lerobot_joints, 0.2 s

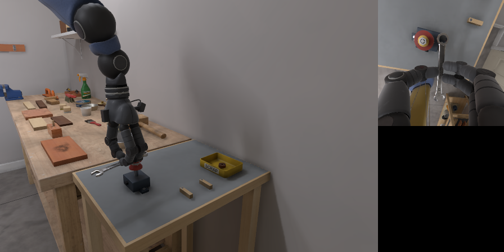R joints 134 -11 117 133 44 21 -96, 467 -546 117, -3 -6 -100, -42 -90 7, 6, tips 0 -15 159, 15 12 161, -15 13 161. Torso joints 613. Base. Camera -61 -886 405, 92 27 -29, 29 -96 1
{"j1.pos": 134.5, "j2.pos": -11.3, "j3.pos": 116.6, "j4.pos": 133.0, "j5.pos": 44.4, "j6.pos": 21.0, "j7.pos": -95.9, "grip.pos": 4, "thumb_x.pos": 0.0, "thumb_y.pos": -15.5, "thumb_z.pos": 158.7, "index_x.pos": 15.2, "index_y.pos": 12.5, "index_z.pos": 160.6, "middle_x.pos": -15.2, "middle_y.pos": 12.6, "middle_z.pos": 160.6, "t1.pos": 612.7, "forward.pos": 0.0, "left.pos": 0.0, "turn_left.pos": 0.0}

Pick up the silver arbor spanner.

{"j1.pos": 136.3, "j2.pos": -14.6, "j3.pos": 117.5, "j4.pos": 133.6, "j5.pos": 45.2, "j6.pos": 23.5, "j7.pos": -93.3, "grip.pos": 0, "thumb_x.pos": 0.0, "thumb_y.pos": -7.9, "thumb_z.pos": 154.6, "index_x.pos": 15.2, "index_y.pos": 6.3, "index_z.pos": 157.3, "middle_x.pos": -15.2, "middle_y.pos": 6.6, "middle_z.pos": 157.8, "t1.pos": 612.2, "forward.pos": 0.0, "left.pos": 0.0, "turn_left.pos": 0.0}
